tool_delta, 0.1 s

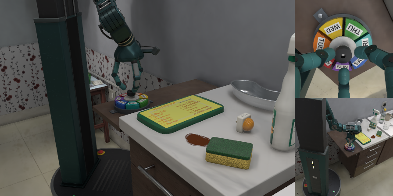R -70 348 988, 1 100 -2, -55 -1 -83, 34, tips 0 -24 152, 24 14 153, -21 12 152. Base. Camera 391, -1 37 93, 100 4 0

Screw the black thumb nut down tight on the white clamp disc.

R507491465491518504528t500485500i512506499m487508500 B500500500
